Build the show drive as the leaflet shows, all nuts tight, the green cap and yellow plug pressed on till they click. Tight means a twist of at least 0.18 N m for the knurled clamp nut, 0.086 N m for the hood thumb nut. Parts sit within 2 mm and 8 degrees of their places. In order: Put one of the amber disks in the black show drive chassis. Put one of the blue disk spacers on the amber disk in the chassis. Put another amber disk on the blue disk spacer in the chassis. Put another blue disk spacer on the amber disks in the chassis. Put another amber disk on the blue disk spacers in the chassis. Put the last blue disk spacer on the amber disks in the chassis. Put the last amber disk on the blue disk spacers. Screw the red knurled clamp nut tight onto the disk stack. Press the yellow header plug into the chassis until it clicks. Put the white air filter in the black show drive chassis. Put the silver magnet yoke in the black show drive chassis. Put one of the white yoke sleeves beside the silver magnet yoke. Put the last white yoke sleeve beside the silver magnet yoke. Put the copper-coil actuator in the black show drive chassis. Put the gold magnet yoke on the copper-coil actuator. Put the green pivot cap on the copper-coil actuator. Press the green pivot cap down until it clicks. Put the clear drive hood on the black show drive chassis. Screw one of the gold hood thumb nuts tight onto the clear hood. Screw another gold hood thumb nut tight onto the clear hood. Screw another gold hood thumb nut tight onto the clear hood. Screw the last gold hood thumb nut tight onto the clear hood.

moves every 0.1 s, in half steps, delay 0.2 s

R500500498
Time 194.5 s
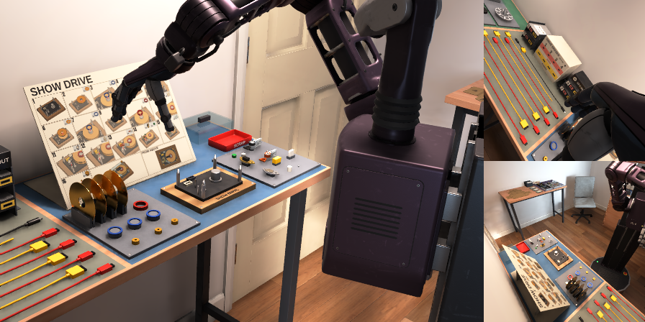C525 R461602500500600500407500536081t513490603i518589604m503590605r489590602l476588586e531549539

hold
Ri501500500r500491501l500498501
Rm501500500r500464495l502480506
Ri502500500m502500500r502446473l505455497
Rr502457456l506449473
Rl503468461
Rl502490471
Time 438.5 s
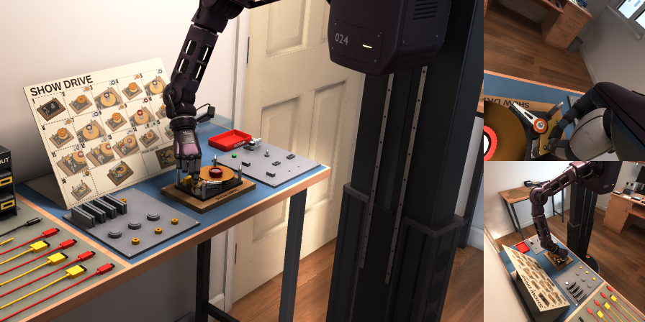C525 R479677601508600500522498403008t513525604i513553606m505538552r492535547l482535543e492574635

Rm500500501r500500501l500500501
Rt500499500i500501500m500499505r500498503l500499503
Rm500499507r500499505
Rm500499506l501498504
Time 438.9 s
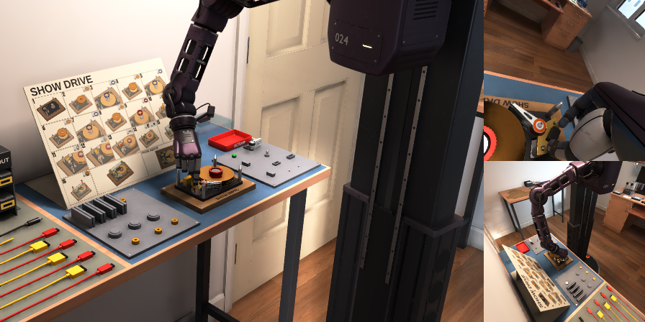C525 R479677601508600500522498403010t513524604i513556605m505538553r492535548l481535544e492574635

Rm500501503r500500502l501499503
R502498498m500500502r500500502l500500502
Rm500500502l500500501
Rm500500502r500500502l500500502
R502500498m500500502
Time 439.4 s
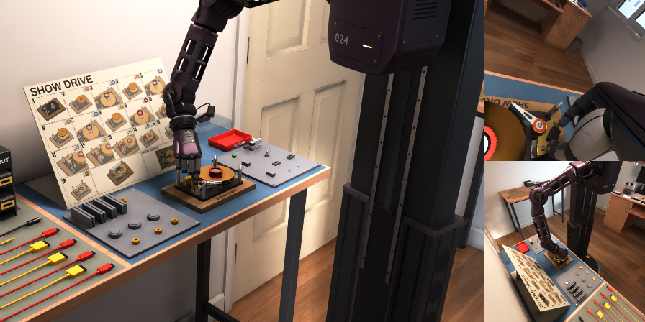C525 R479676601508600500522498403011t513523604i513556605m505537561r492534554l482533549e492573635

Rr500500502
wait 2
R502486498
R502472500500498500500
R508462514500486500500
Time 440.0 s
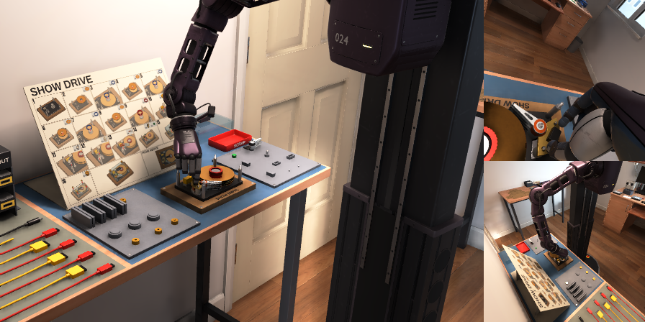C525 R479676601508600500522498403011t513523604i513556605m505537562r492534555l482533550e492573635

R516464532498472500500
R528476560498450502500
R536492582498434502500
R540500594498426502500
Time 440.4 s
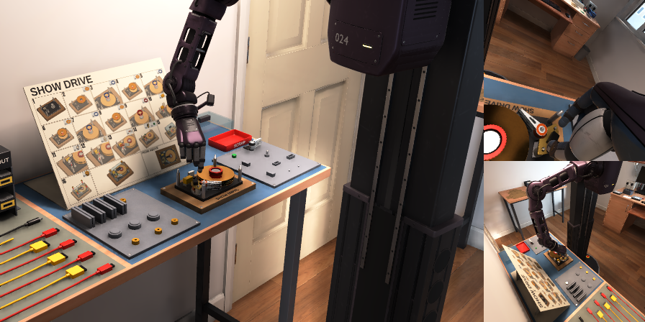C525 R481670605507600500535498406011t513523604i513556605m505537562r492534555l482533550e491567636

R544502598498422502500
R544502596498422502500
R542502596498422502500
R542502596498424502500
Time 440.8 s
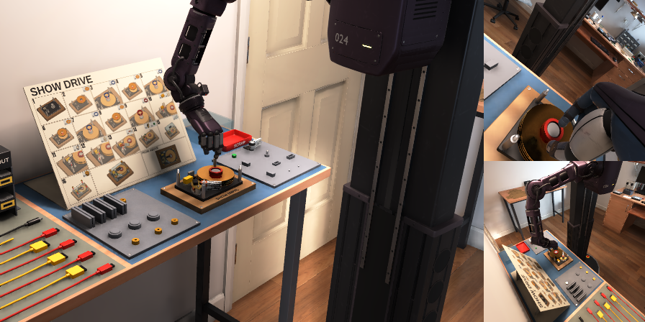C525 R490670627504600501581497441011t513523604i513556605m505537562r492534555l482533550e491565637

R544502596498422502500
R542502596498424502500
R542502594498424504500
R536506582498432504500
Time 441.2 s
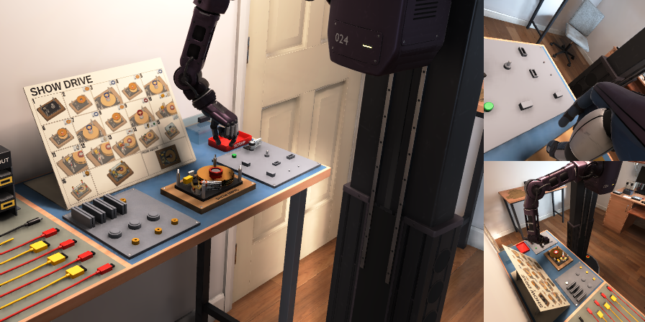C525 R497670644502600501599498485011t513523604i513556605m505537562r492534555l482533550e492564638

R530514568500444502500
R518528540500466502500
R508536516
R502526500
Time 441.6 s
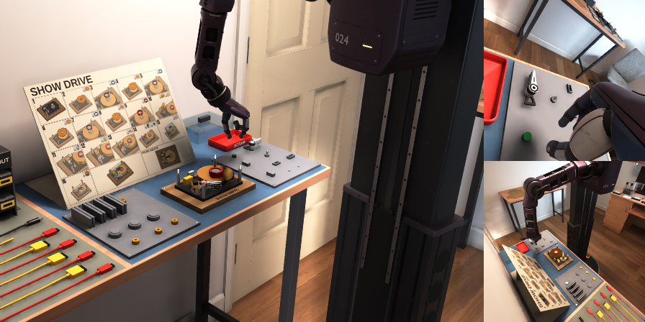C525 R504673660500600499596500528011t513523604i513556605m505537562r492534555l482533550e493564639

R500510496502500500500
hold
hold
hold
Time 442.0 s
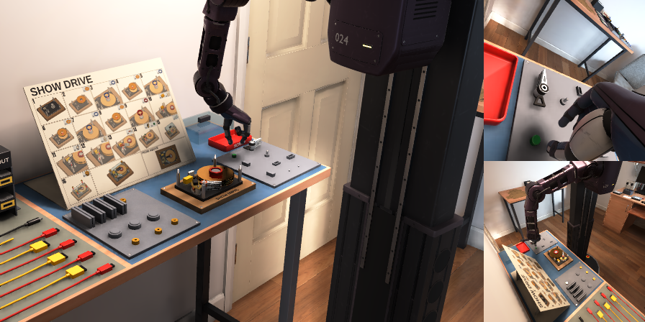C525 R504677661500600500595500531011t513523604i513556605m505537562r492534555l482533550e495569639

R496518504t500499500
R494536508
R494540506
R496532504
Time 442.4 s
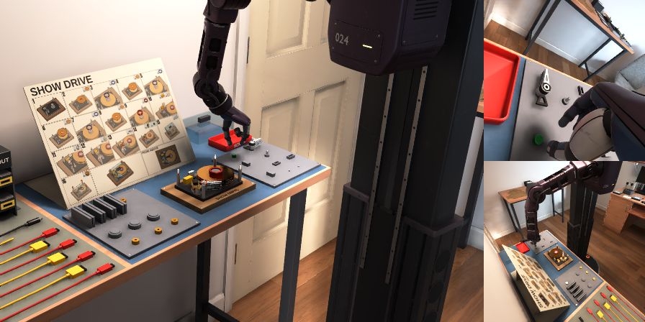C525 R504681662500600499595500531011t513523604i513556605m505537562r492534555l482533550e497574638

R500526500
R502522498
R500512496
hold
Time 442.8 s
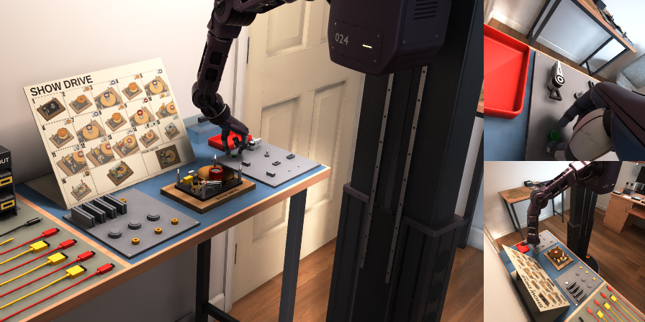C525 R503686663500600500595500531012t513522604i513556605m505537562r492534555l482533550e499580637

R500500498
hold
hold
Rt500504500i500495500
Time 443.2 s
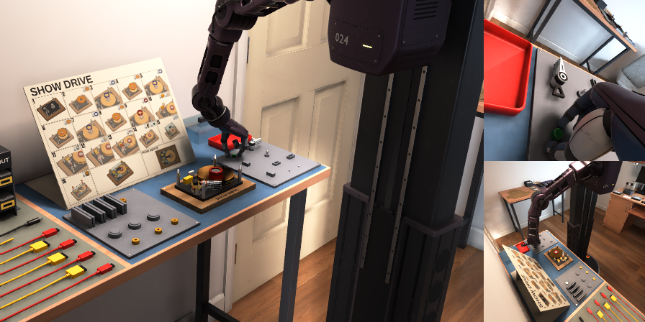C525 R503687663500600500595500531012t513522604i513556605m505537562r492534555l482533550e500582636

hold
Rt500504500i500495500
Rt500504500i501494500
Ri501495500
Rt500504500i501494500
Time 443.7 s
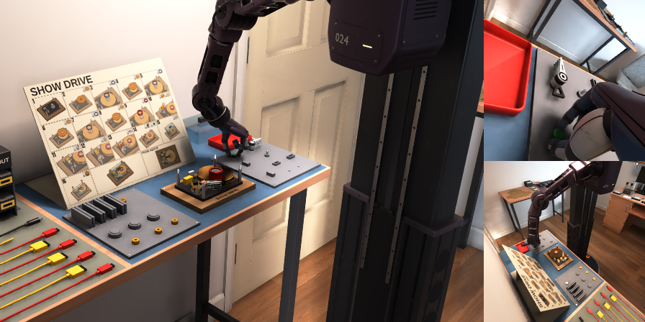C525 R503687663500600500595500531005t513526604i513551606m505537562r492534555l482533550e500582636

Rt500503499i500495498
Rt500508497i501491496m500500498r500500498l500500498
Rt501509497m500500497l501500498
Rt501511497i501491497r500500497
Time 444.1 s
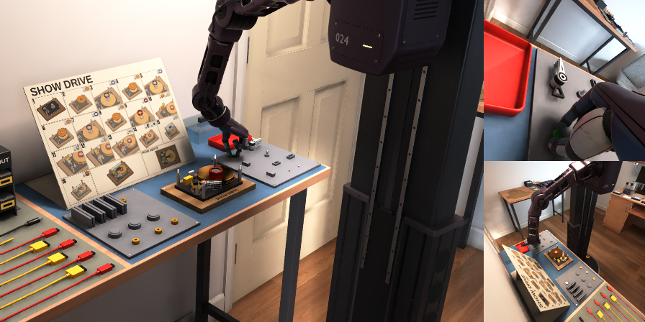C525 R503687663500600500595500531003t513527605i513549606m505537562r492534555l482533550e500582636

Rm500500497l501500498
Rr500500498
Rt501509498m500500497r500500498l500500498
R500496498
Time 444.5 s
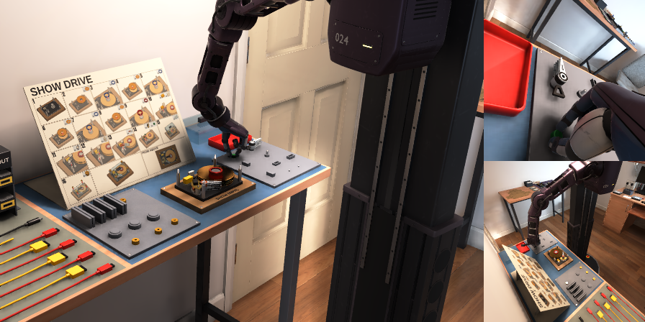C525 R503687663500600500595500531002t513528604i513548605m505537559r492534553l483533548e500582636

R500484498m500500497r500500498l500500498
R500470498
R500448496t502510497m500500498r499500498l500500498
R498430492500504500500t501508497i501492497m500500498
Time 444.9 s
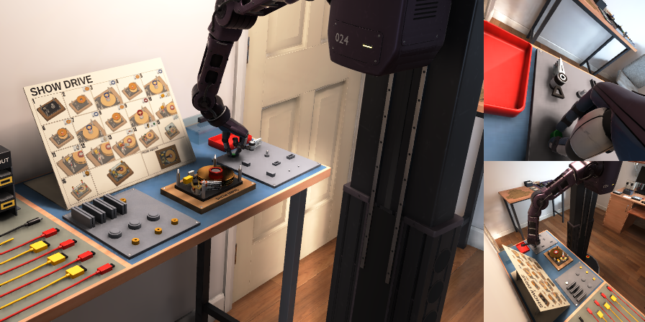C525 R503686663500600500595500531002t513528605i513548606m506537555r492534550l482533545e499579637

R492424466500522500500t501507498i501493498r500501499l500501499
R482436434500544500500t501508498i501492498
R472460406500564500500t501509497i501491497
R468484392500574498500t501510497r500501499l500501499
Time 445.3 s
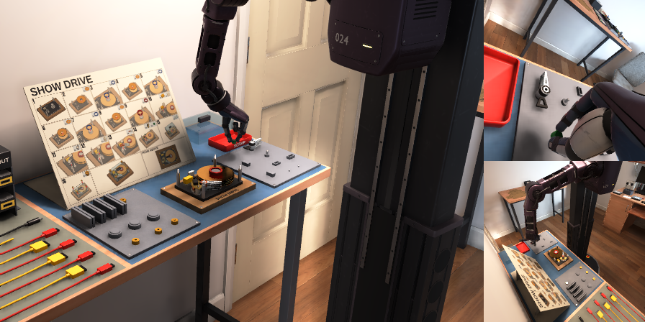C525 R502673659499600500598501522003t513528604i513548606m506537553r492534548l482534544e493563639

R468498388498578498500m500501500
R466500388498580500500t501509497
R466500386498580500500r499501499
R466500386500580500500
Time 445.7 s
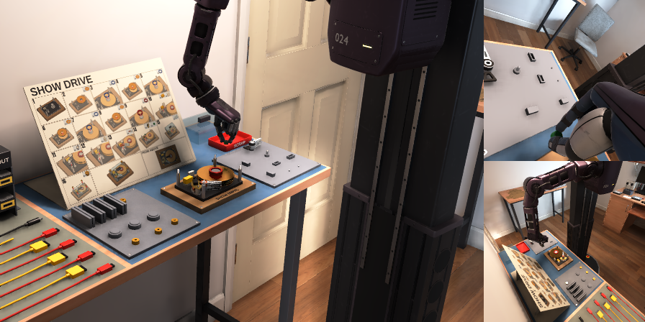C525 R497669642500600501598500479002t513528604i513548606m506537553r492535548l482535543e491562638

R466502384500580500500
R466502388498580502500
R468502396498574502500
R472506410498564500500
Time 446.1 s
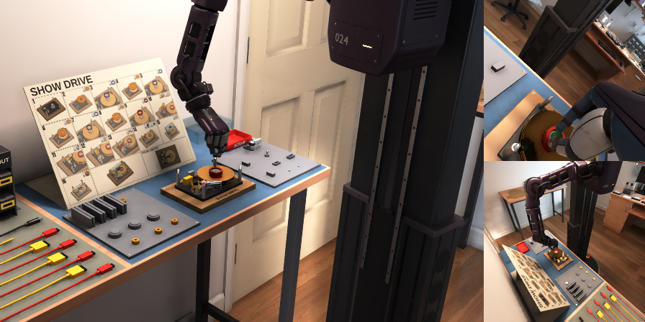C525 R490669619500600501572500431003t513528604i513548606m506538553r491536547l482535543e491562637

R482520440500542500500
R492532470500520500500
R498526488t501508498i501492498
R500512496t501505499i501495499m500499501r500500501l500500501
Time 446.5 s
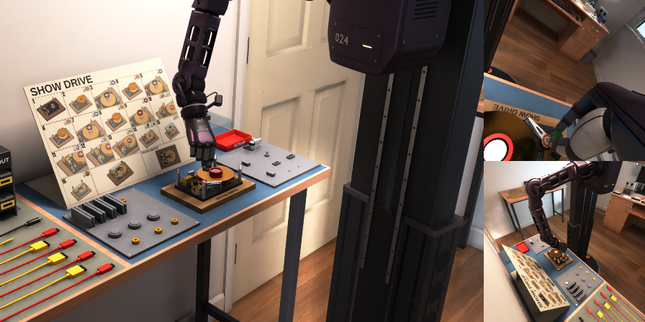C525 R485672602501600501535500406003t513528604i513548606m506538553r491536547l482535543e492567637

Rm500499502r500499502l500499502
Rm500499503r500499503
Rl501499502
R500502498
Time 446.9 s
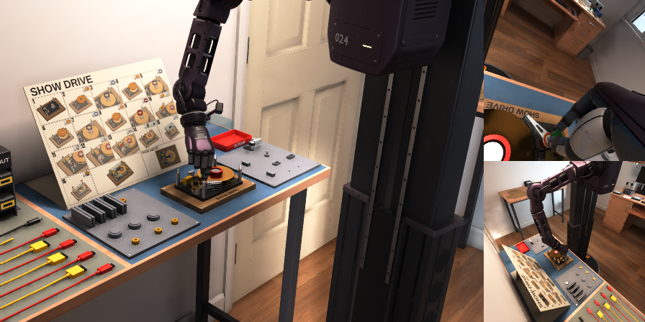C525 R485674601501600500534500406003t513528604i513549606m506537554r491536548l482535544e492569637

R500508498
R502512498
R502512498
R502508498
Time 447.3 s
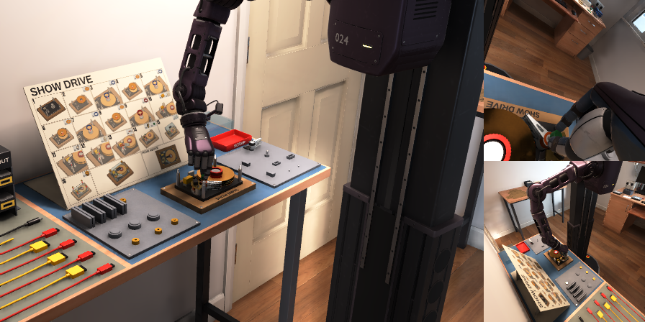C525 R485675601501600500534500406003t513528604i513549606m506537556r491535550l482534545e492569636

hold
hold
Rt500504499i500496499m500500501
Rt500501500i500499500m500500501
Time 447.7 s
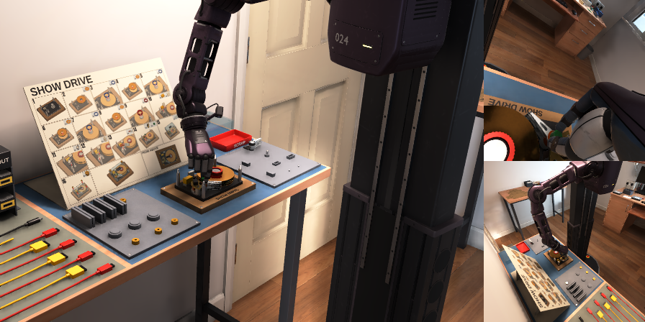C525 R485677601501600500534500406003t514527605i514549606m506537556r491535550l482534545e493571636

Rt500499500i500501500m500500499
Rt500497500i500503500m500500499
Rt500495500i500505500
Rt500496500
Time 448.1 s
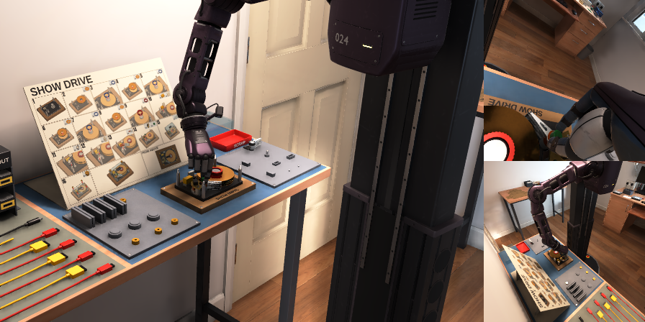C525 R485677601501600500534500406005t514526605i513550606m506537556r491535550l482534545e493571636

Rt499500500i500504500m500500502r500500502l500500501
Ri499502499r500499503l500500502
Ri499500499r500498503l500500502
Rm500500502r500499503l500500502
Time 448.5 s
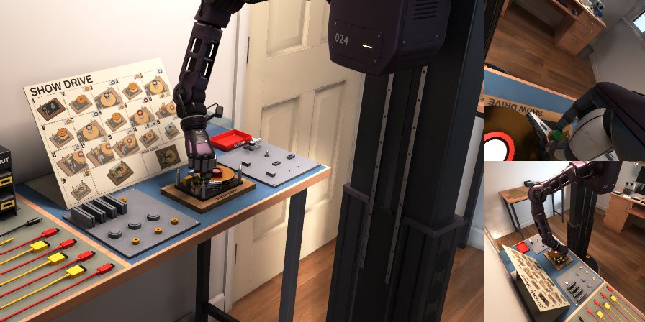C525 R485677601501600500534500406010t513522605i513554606m506537556r491535551l482534546e493571636

hold
Rl500500501
Rm499500502r500500501l500500501
hold
R500492500496500498500m500500502
R498478502488500496500m500500502
R494468506478500494500
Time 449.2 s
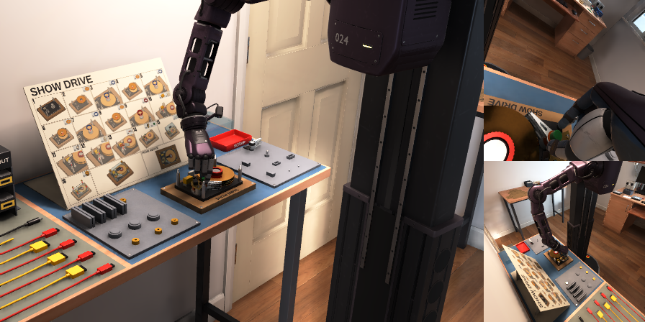C525 R485677601501600500534500406009t513524605i513554605m505537561r491533555l482534549e493571636

R492468508470500492500
R492476506472500492500
hold
R500496498
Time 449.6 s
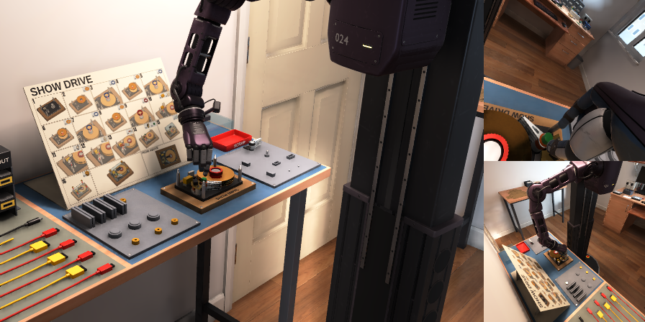C525 R484671602505599487534486407009t513524605i513554605m505536562r491533555l482534549e493570637

hold
hold
hold
Rt512506500i500510501m500500504r500500501
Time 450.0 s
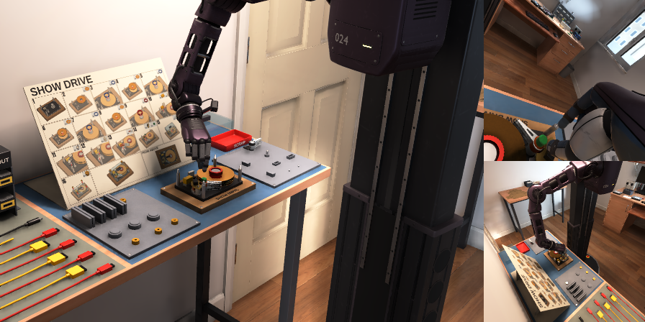C525 R483670602507598480534479408009t513524605i513554605m505536562r491533555l482534549e494571637

Rt532520493i500531498m499509527r500500513l501499506
Rt541535480i506553486m497545543r498522540l497506526
Rt530545467i506550480m497583524r495565539l489535537
Rt504546463i508534479m500582495r494582514l482563520
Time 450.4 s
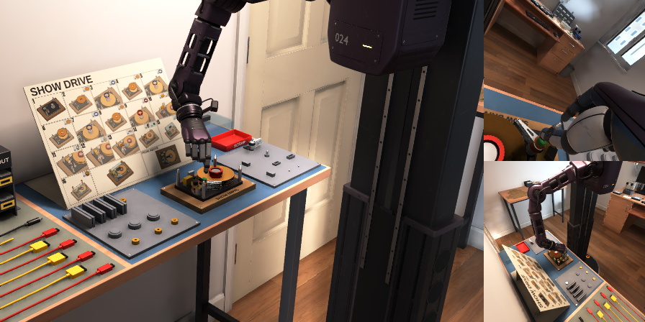C525 R483670603507598480534479408009t535535603i512575606m504539580r492532564l482533553e494571637

Rt495530474i506515487r496563490l487562496
Rt491515488i503504497m501509493r499528485l495532489
Rt495503499i499491508m500493505r500510492l500511492
Rt496489508i493466522m499463517r501484510l500497502
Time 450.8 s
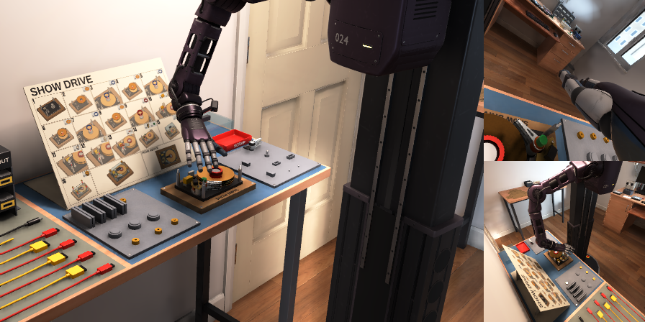C525 R483670603507598480534479408024t552585563i522619584m504625589r485616587l466598577e494571637

Rt490476511i492441522m500428500r503440511l505470511
Rt481465507i496435511m502425470r505419483l513440498
Rt475463497i499457501m502452461r505439461l514442474
Rt481474495r503475461l505465467
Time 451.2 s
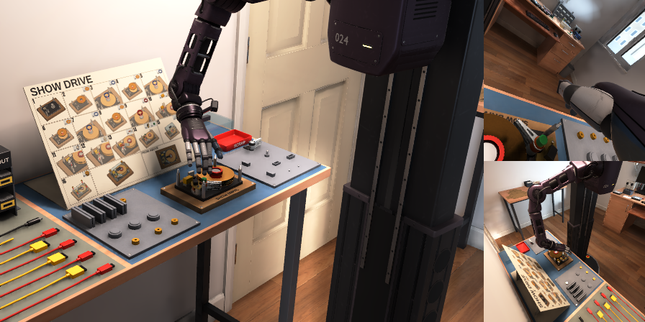C525 R483670603507598480534479408000t542570573i514575608m503566602r487577601l470580586e494571637

Rt489486496i500494498r501496481
Ri500498499m501499495r500500493
R502502498t498499499m501500495r500500497l501500496
R502514498t499499499i500499500l501501496
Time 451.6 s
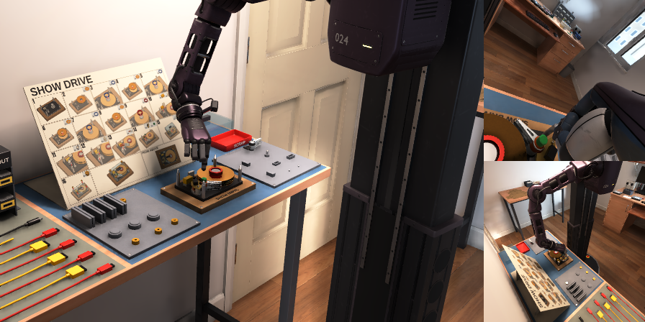C525 R483670603507598480534479408000t521539569i514542605m505537567r492534558l481532554e494571637

R500526498t499499499
R500526498
R500520500t499500500
R500516500t498500500
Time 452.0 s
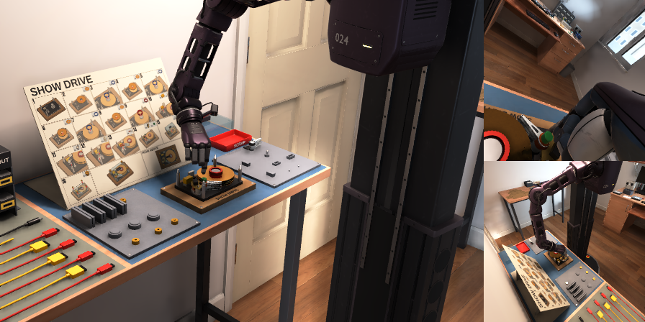C525 R483673603507598480534479408000t520537567i514540605m506537562r492534556l482533550e495574637

R500516500
R500518500
R500524500
hold
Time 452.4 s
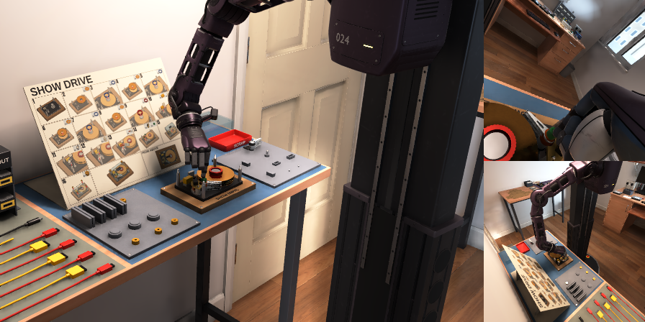C525 R484676603507598480534479408000t518537567i514540605m506537562r492534556l482533550e496577636

hold
hold
R498512500
R496500498i500502501
R494490494i500501500
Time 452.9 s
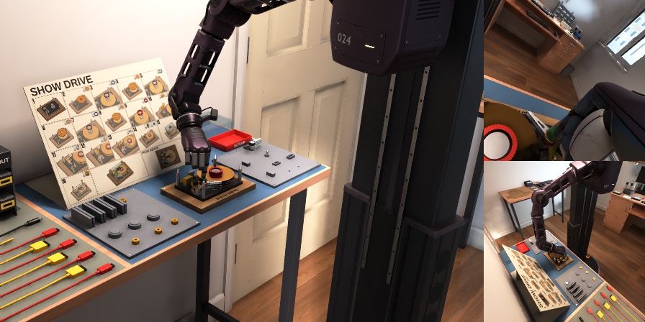C525 R484676603507598480534478408000t518537567i514540604m506537562r492534556l482533550e496578635

R494480492
R498472492i499500500
R500472494i500501501
R500480496
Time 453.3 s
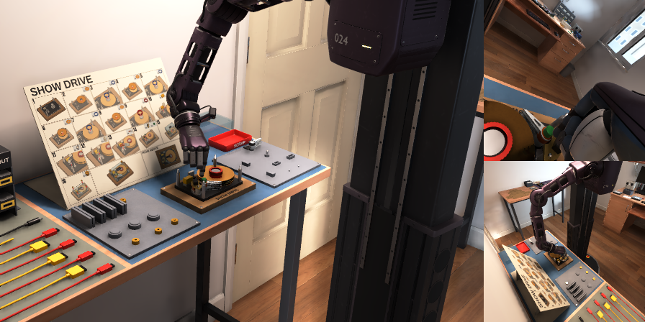C525 R482674603507598480534479408000t518537567i515539604m506537562r492534556l482533550e495576636

hold
hold
hold
R502490496
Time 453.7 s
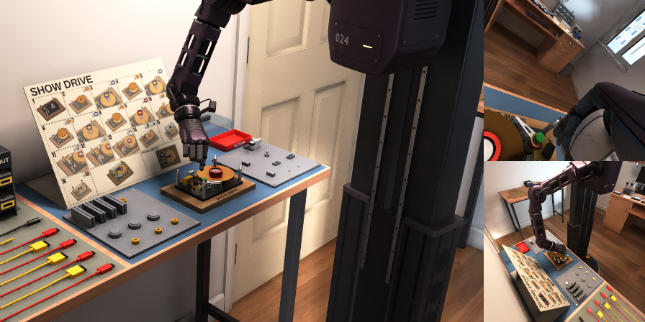C525 R482670602507598480534479408000t518537567i515540605m506537562r492534556l482533550e494572637

R502480496
R500474498
R500476498
hold
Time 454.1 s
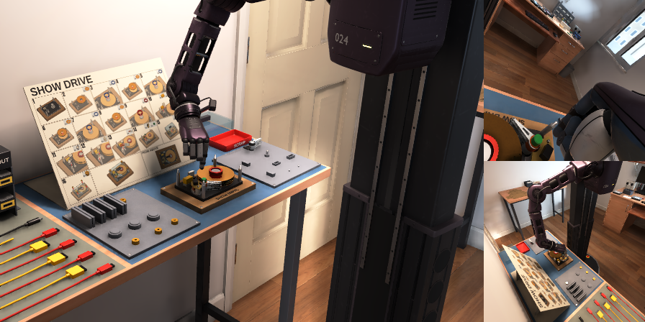C525 R482669602507598480534479408000t518537567i515540605m506537562r492534556l482533550e493570637

R500494498
R500498498
hold
hold
B497499497
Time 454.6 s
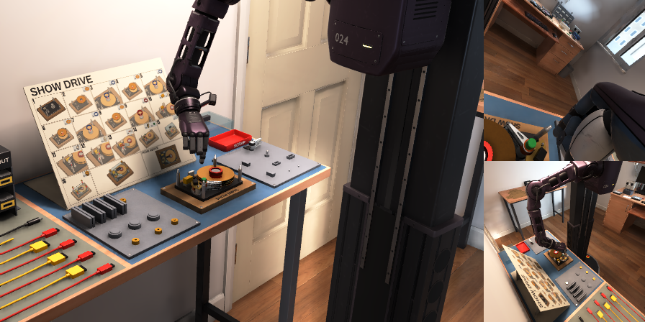C525 R482665602507598480534479408000t518537567i515540605m506537562r492534556l482533550e492566637

B487495487
B474491472
B461487458
B450485447
B443483440
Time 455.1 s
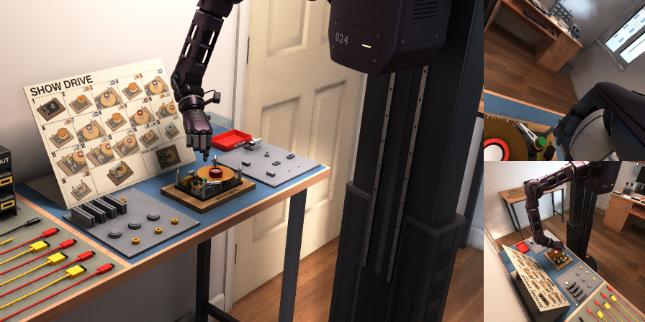C525 R485666609507598481530480407000t518537567i515540605m506537562r492534556l482533550e498566645

B440482437
B444483440
B449484445
B458487454
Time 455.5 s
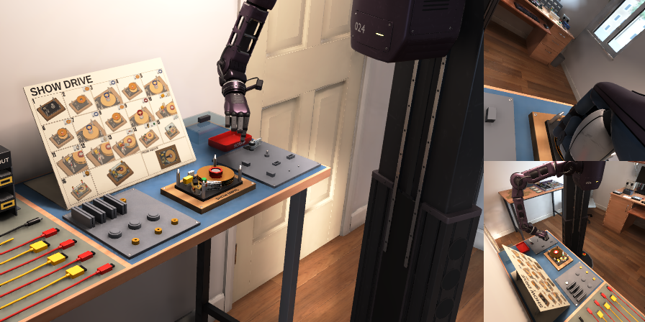C525 R511666644503598479515479403000t518537567i515540605m506537562r492534556l482533550e528566676

B470490467
B483495482
hold
hold
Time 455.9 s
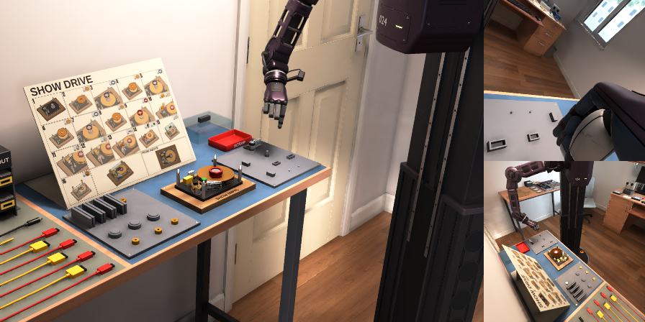C525 R535665668499598479501479402000t518537567i515540605m506537562r492534556l482533550e556566697

hold
hold
hold
hold
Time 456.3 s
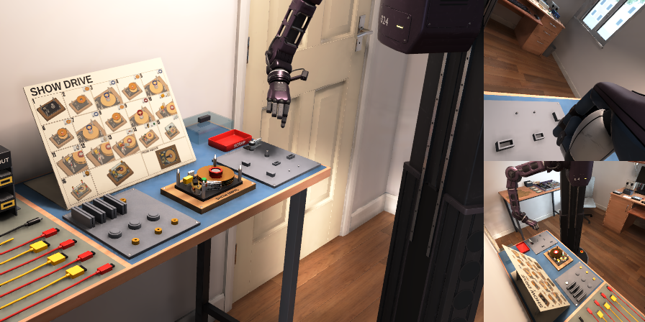C525 R535665668500598479500479402000t518537567i515540605m506537562r492534556l482533550e558566698

hold
hold
hold
hold
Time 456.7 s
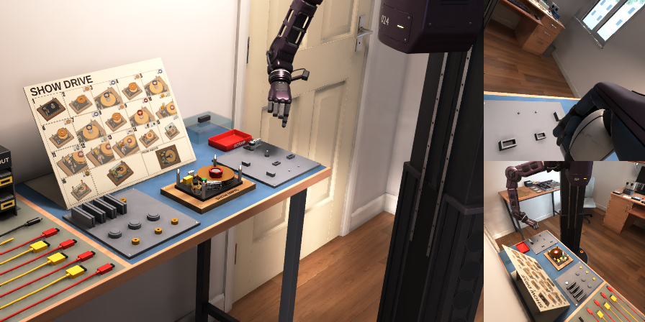C525 R536665669500598479500479402000t518537567i515540605m506537562r492534556l482533550e558566698

hold
Rt500500507i499507502m499500504
Rt498493525i500523504m499504519
Rt496472536i502537502m499521536
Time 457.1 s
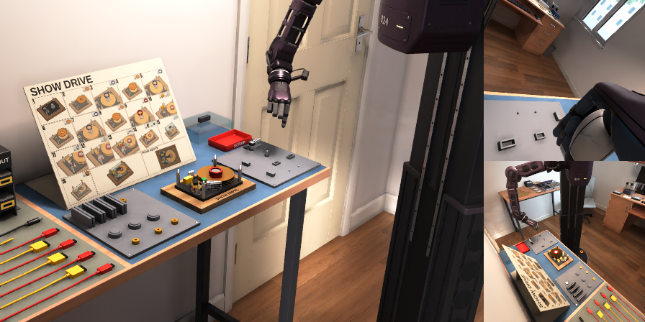C525 R536665669500598479500479402000t518537568i515541605m506537562r492534556l482533550e558566698

Rt496457528i504535499m499541536
Rt497461512i505527496m499546523
Rt499476500m502531507l501500500
Rt500490498m502517501
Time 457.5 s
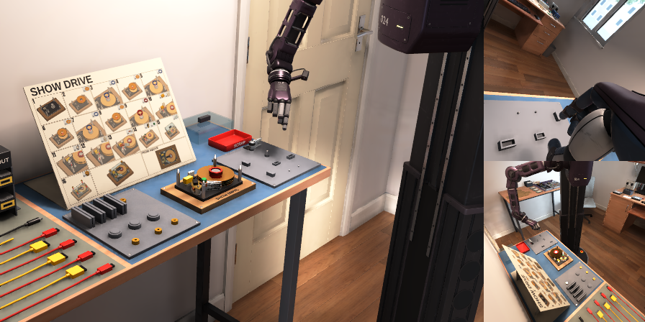C525 R536665669500598479500479402038t514514604i516574608m503555598r492534556l482533550e558566698

Rt500496499
hold
hold
hold
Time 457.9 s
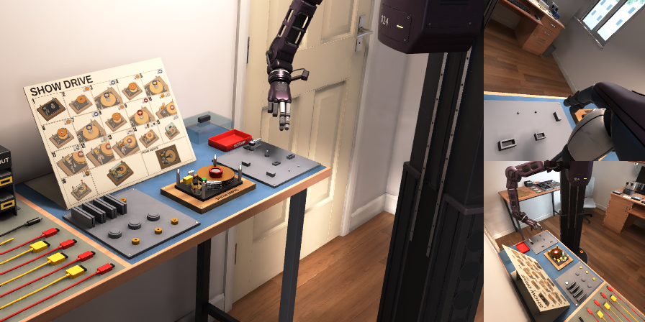C525 R536665669500598479500479402081t513490603i519589604m506590606r492534556l482533550e558566698

Re510506502
hold
Rt500501500i500499500m500499499e516510502
R488498506502516498500t500511501i500488501m500488499
R468496520506540496500t500512501i501487501
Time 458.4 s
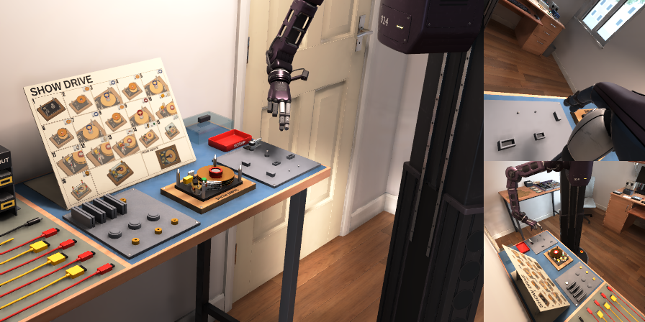C525 R536665669500598479500479402081t513490603i519589604m506590606r492534556l482533550e559567699

R450494532510558494500t500514500i501488500m500488500
R446494536512564494500t500512500i500489500m500487500
R444494536512566494500t500514500i500489500m500488500
R444494536510566494500t500515500i500488500m500488500
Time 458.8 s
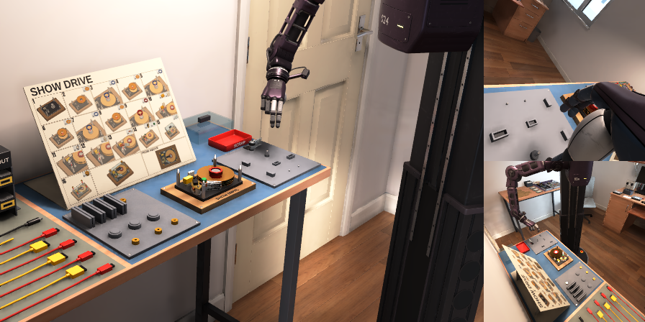C525 R531665673498599483477483404062t513502604i520576605m506578605r492534556l482533550e560565699

R444494536510568494500i500489500m500489500
R442494538510568494500t500504500i500498500m500498500
R442496536508566494500t500502500i500496500m500496500e506498502
R442498536508568496500m500498500e518512504
